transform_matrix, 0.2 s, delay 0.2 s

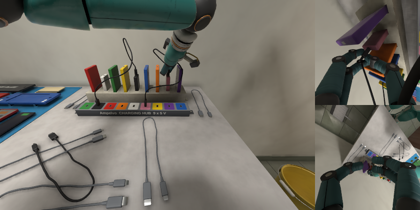R 460 -277 365, 1 26 -97, -63 75 20, 16, tips 0 -17 130, 12 16 131, -12 16 131. L 646 -36 139, 68 19 -71, -67 55 -50, 0, tips 0 1 141, 12 -14 148, -12 4 142. Base. Head 0 33. Camera 196 0 261, 84 0 -54, 0 -100 0
right matrix: -0.774 -0.633 0.006 0.460 -0.609 0.748 0.262 -0.277 -0.171 0.199 -0.965 0.365; gripper: 0.016; thumb: 0.000 -0.017 0.130; index: 0.012 0.016 0.131; middle: -0.012 0.016 0.131
left matrix: -0.290 -0.671 0.682 0.646 -0.816 0.546 0.190 -0.036 -0.500 -0.502 -0.706 0.139; gripper: 0.000; thumb: 0.000 0.001 0.141; index: 0.012 -0.014 0.148; middle: -0.012 0.004 0.142
base: 0.000 0.000 0.000
head: -0.001 0.576

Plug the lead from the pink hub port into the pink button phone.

right matrix: -0.774 -0.633 0.006 0.461 -0.609 0.748 0.262 -0.277 -0.171 0.199 -0.965 0.365; middle: -0.012 0.017 0.131
left matrix: -0.298 -0.680 0.670 0.647 -0.812 0.550 0.196 -0.037 -0.502 -0.486 -0.716 0.141; thumb: 0.000 -0.026 0.121; index: 0.012 0.019 0.130; middle: -0.012 0.021 0.130
head: -0.002 0.575
